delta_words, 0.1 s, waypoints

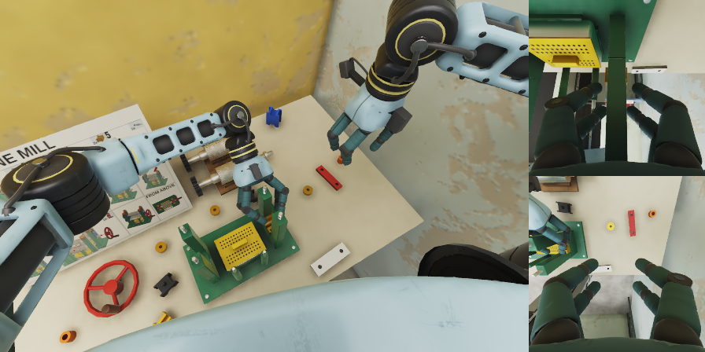R 170 375 281, 0 100 0, 88 0 48, 48, tips 19 -32 131, 19 32 131, -19 31 131, -19 -32 131. L 10 529 206, 37 63 -68, 88 0 47, 39, tips 19 28 131, 19 -27 131, -19 -21 129, -19 22 130. Base. Camera 651, 0 87 50, 100 0 0

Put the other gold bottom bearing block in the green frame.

R right 0 tipaway 0 close 1i500500500m500500500r500500500 L up 100 tipaway 9 tipleft 5 close 1t500501500i500500500m500495502r500505502 B500500500
